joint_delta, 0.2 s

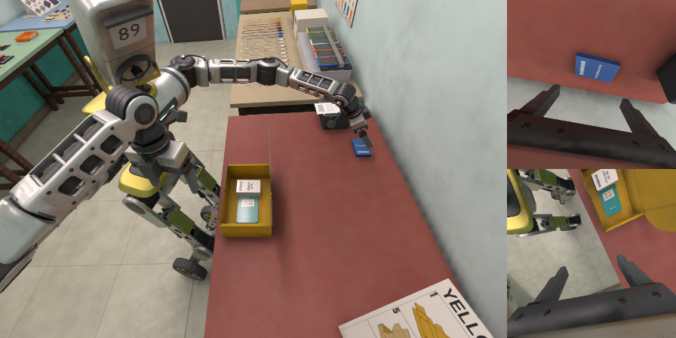R joints 135 62 -93 129 -49 104 -23, 262 -218 302, 0 0 -100, 100 8 0, 89. L joints 81 30 -83 46 -118 59 -142, 709 320 86, 54 15 -83, -27 96 0, 110. Torso joints 381. Base. Camera 564 -457 731, -25 59 -77, 95 32 -7

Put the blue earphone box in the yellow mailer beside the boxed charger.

L494499499498498493502500 B500500500
